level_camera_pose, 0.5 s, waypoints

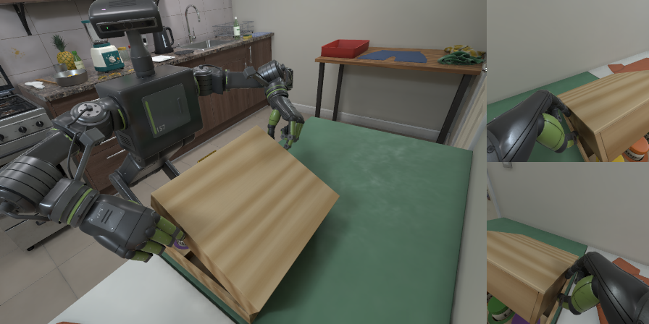R -161 347 300, 35 86 36, 84 -12 -53, 19, tips 15 22 124, 15 68 125, 7 44 74, -10 40 66, -21 39 59. L 67 345 573, -30 86 -42, -68 12 73, 18, tips 15 -23 124, 15 -69 125, 6 -44 74, -10 -40 66, -21 -39 59. Base. Camera 505, -5 56 83, 100 8 0
R460587325535586536584488447019t500500500i500500500m500500500r500500500l500500500 L517586393470586458432512573018t500500500i500500500m500500500r500500500l500500500 B500500500

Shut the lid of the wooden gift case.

R453603331526587542588497452020i501504501l500500499 L509602399462586466437503577020i501496501
